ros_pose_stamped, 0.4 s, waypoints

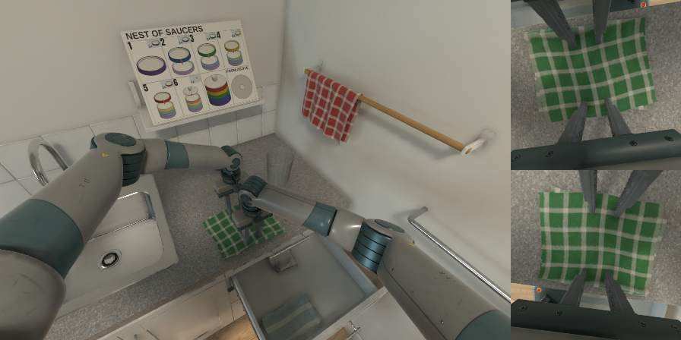R 586 105 927, 4 3 -100, 63 -78 0, 40. L 696 195 929, -4 -4 -100, -63 78 0, 40. Base. Head 10 42. Camera 140 16 1671, 73 13 -67, 17 -99 0
right_pose: {position: {x: 0.5862, y: 0.1051, z: 0.9268}, orientation: {x: -0.943, y: -0.332, z: -0.022, w: 0.006}}
right_gripper: {position: 0.0399}
left_pose: {position: {x: 0.6955, y: 0.1947, z: 0.9287}, orientation: {x: 0.333, y: -0.943, z: 0.012, w: 0.026}}
left_gripper: {position: 0.0398}
base: {forward: 0.0000, left: 0.0000, turn_left: 0.000}
head: {pan: 0.173, tilt: 0.734}

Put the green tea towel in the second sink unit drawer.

right_pose: {position: {x: 0.5861, y: 0.1053, z: 0.9215}, orientation: {x: -0.943, y: -0.332, z: -0.025, w: 0.008}}
right_gripper: {position: 0.0394}
left_pose: {position: {x: 0.6951, y: 0.1941, z: 0.9263}, orientation: {x: 0.333, y: -0.943, z: 0.012, w: 0.026}}
base: {forward: 0.0001, left: -0.0001, turn_left: 0.001}
head: {pan: 0.171, tilt: 0.734}
